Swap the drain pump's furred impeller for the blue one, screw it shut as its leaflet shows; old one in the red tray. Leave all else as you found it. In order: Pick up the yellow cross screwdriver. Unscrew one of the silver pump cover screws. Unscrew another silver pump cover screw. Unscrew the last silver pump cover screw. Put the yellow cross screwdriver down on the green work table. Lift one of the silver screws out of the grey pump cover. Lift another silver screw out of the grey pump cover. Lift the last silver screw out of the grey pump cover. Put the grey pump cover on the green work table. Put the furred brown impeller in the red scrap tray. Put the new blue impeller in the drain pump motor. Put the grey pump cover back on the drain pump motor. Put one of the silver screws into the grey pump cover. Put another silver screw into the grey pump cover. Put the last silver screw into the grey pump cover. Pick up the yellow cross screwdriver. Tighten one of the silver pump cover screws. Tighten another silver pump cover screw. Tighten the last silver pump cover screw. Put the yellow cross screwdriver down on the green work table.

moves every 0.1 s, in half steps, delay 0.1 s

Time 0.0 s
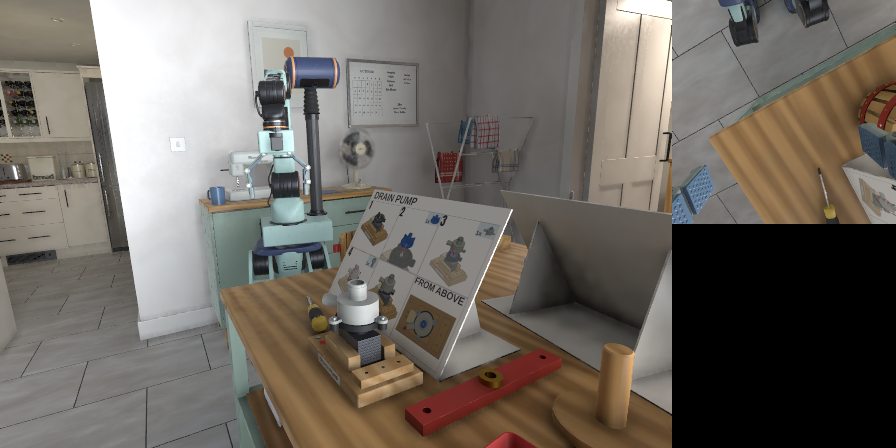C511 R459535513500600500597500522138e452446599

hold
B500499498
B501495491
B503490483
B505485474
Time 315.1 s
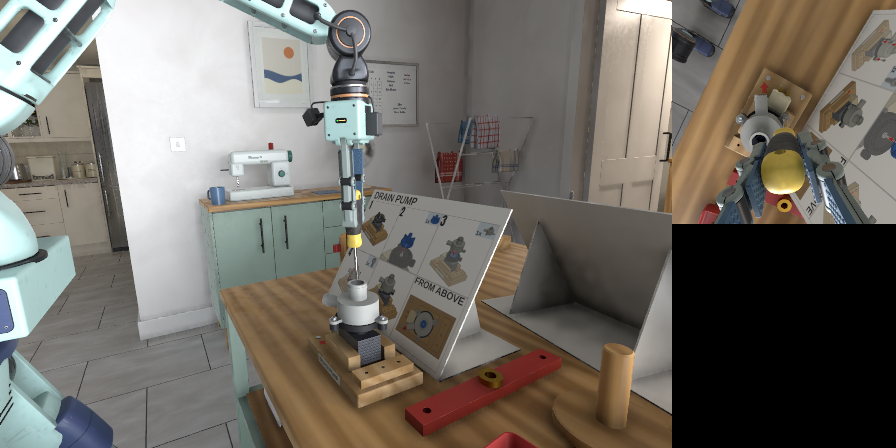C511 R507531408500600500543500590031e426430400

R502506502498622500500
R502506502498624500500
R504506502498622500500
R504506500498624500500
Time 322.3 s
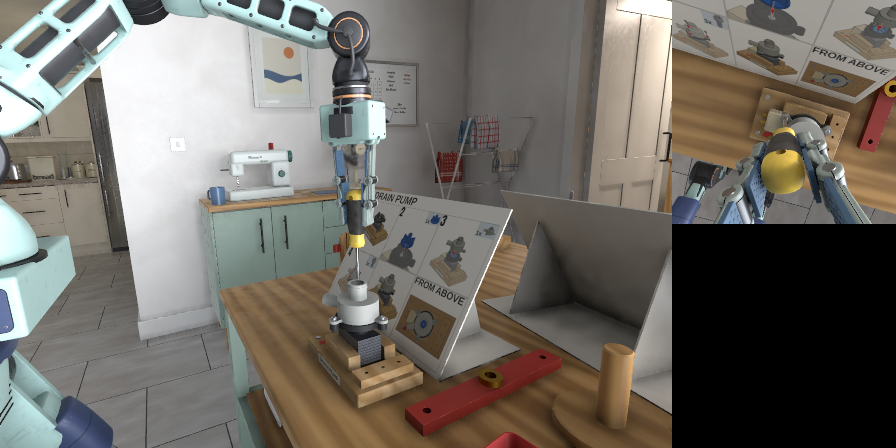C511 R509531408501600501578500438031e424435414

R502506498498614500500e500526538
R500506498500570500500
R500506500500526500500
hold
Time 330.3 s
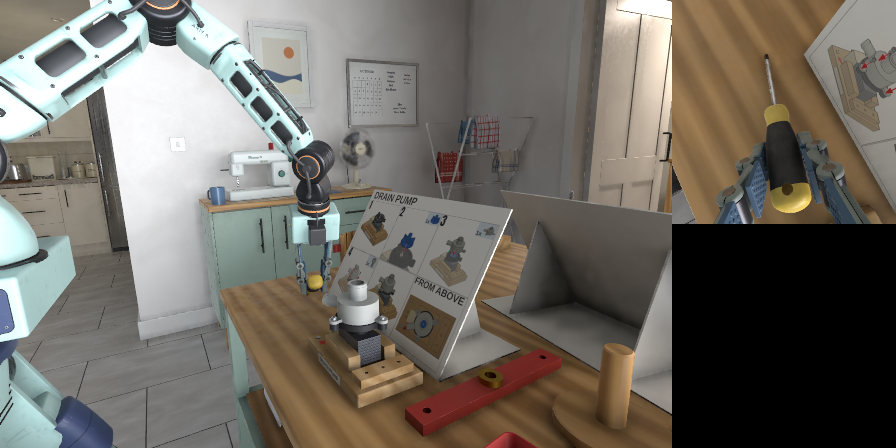C511 R486577442493596528598500522031e432444416

R504552484488500496500
R502538490492500498500
R500524496496500498500
R500518498
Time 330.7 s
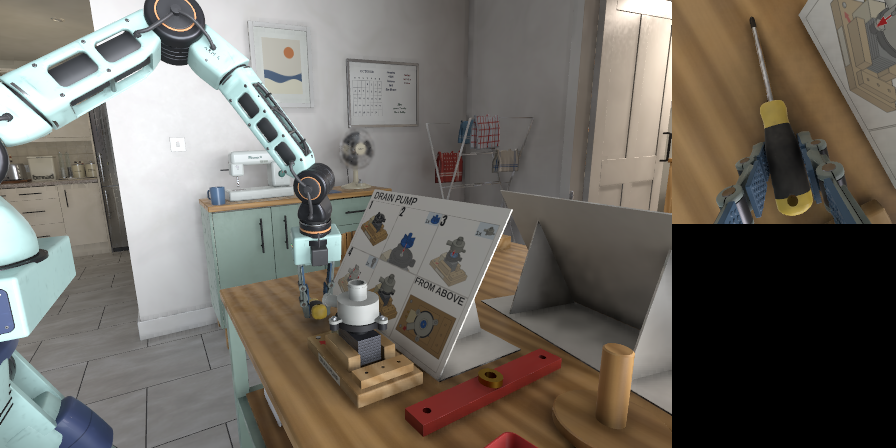C511 R487588439495598520598500522031e435450420

hold
R500502500
hold
hold
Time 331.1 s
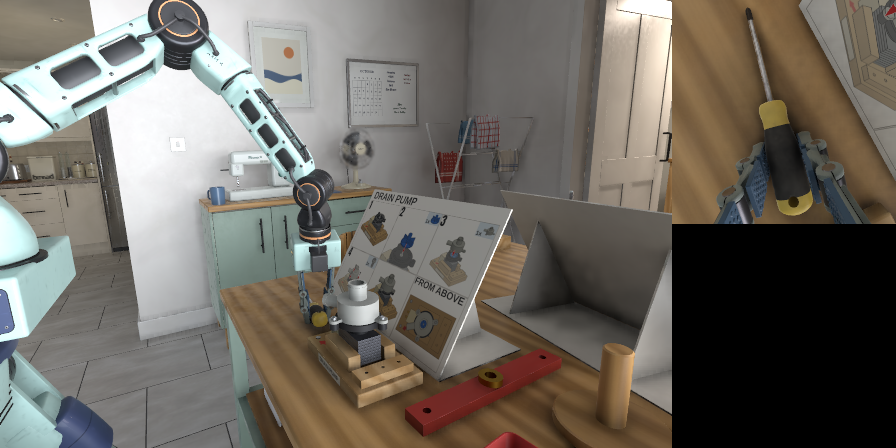C511 R487590438496598519598500522031e436452421

R500500500500500500513
hold
hold
hold
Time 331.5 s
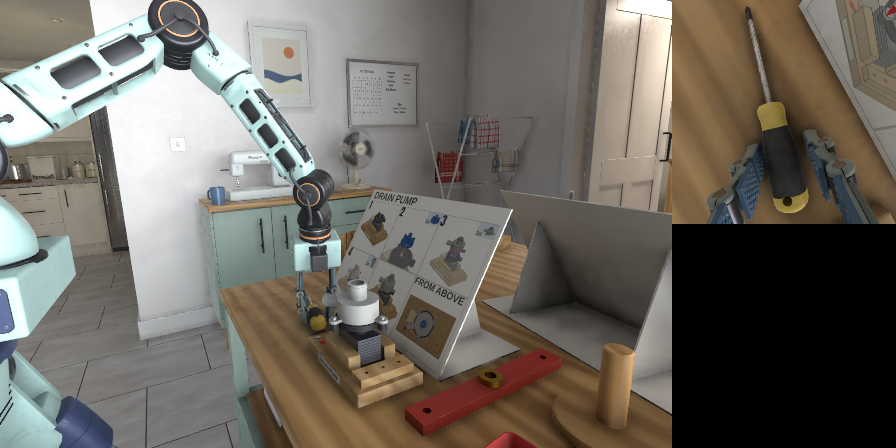C511 R487590438496598519598500522044e436452421

hold
hold
R500466500
R500428500
R500400498
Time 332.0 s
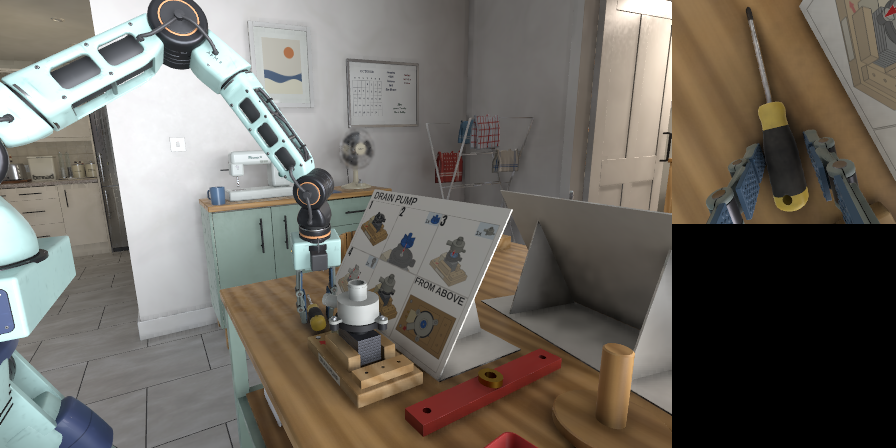C511 R487588438496598519598500522044e435450421

R500392496
R500390494
R500388494
R500398492
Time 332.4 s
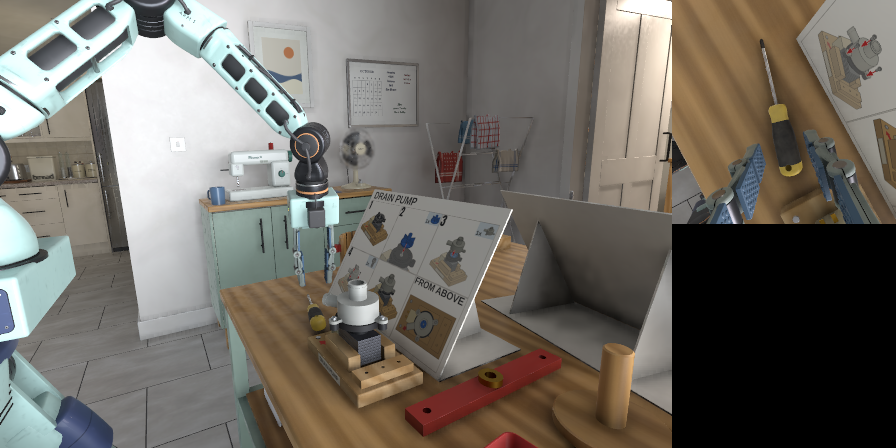C511 R487565438497598520598499522044e424437417

R502418494e466472490
R502452496e482486498
Re496498500
hold
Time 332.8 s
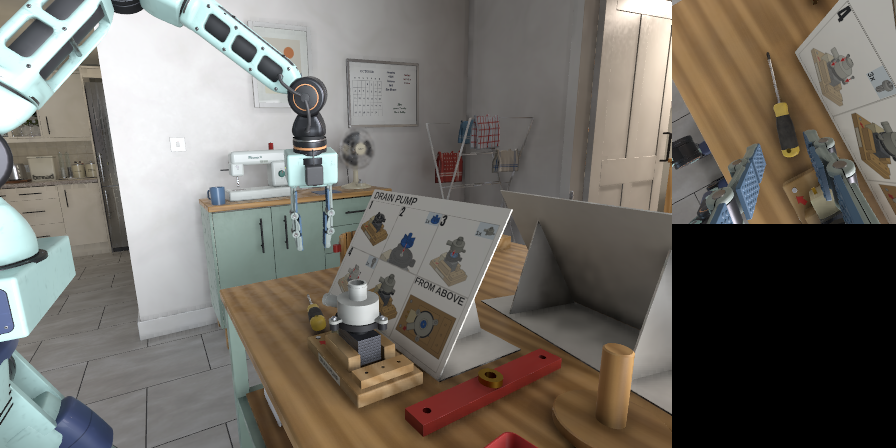C511 R487548436497598520598499522044e417430413

hold
hold
hold
hold
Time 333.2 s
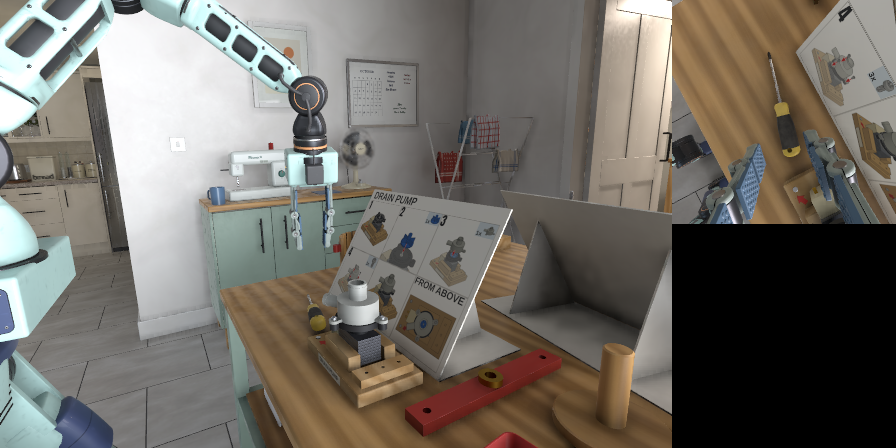C511 R487548436496598519598500522044e417430413

hold
hold
hold
hold
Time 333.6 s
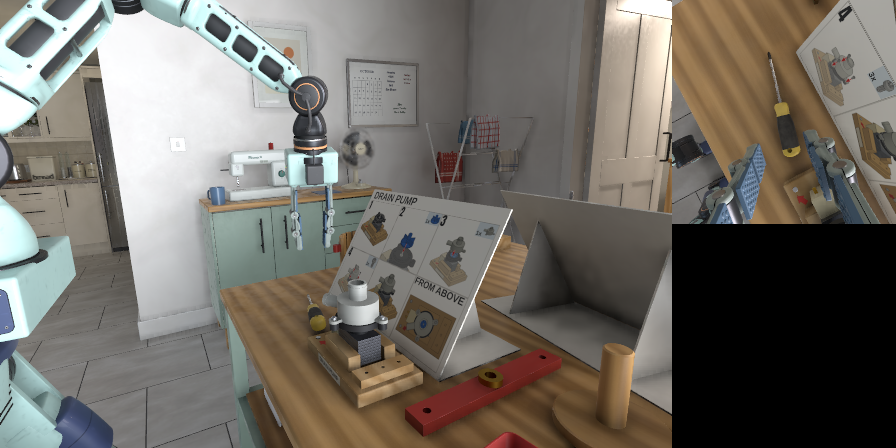C511 R487548437496598519598500522044e417430413

hold
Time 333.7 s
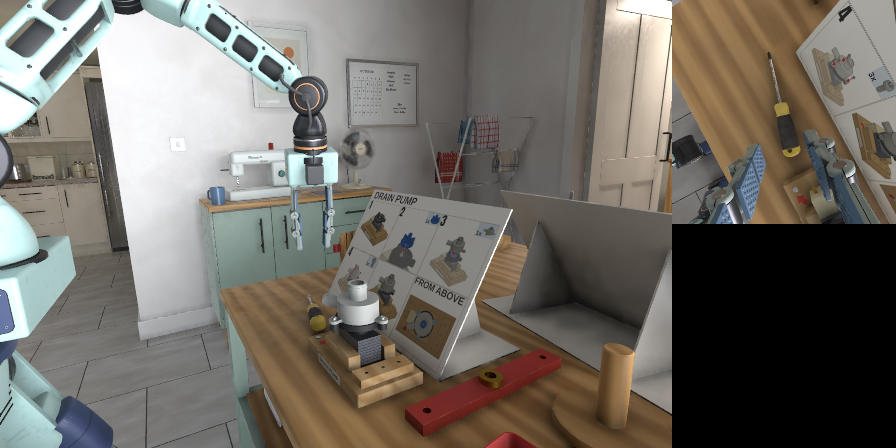C511 R487548437496598519598500522044e417430413

hold
hold
hold
hold
R500498500
done
